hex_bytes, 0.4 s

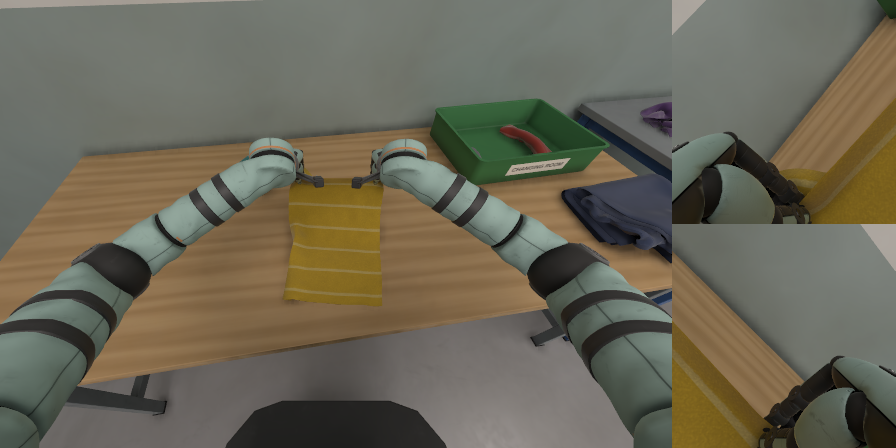R 99 420 495, -1 97 26, -3 -26 97, 0, tips 13 31 105, 19 41 105, 3 42 106. L -92 421 496, 1 97 25, -3 25 -97, 0, tips 14 -31 105, 18 -42 105, 5 -41 105. Base. Head 0 42. Camera 543, 0 77 63, 100 0 0

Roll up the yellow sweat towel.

80396651D5B48237D1FFF8008008008008008008008008007F169750EA4C80883AFFF800800800800800800800800800800800800800800
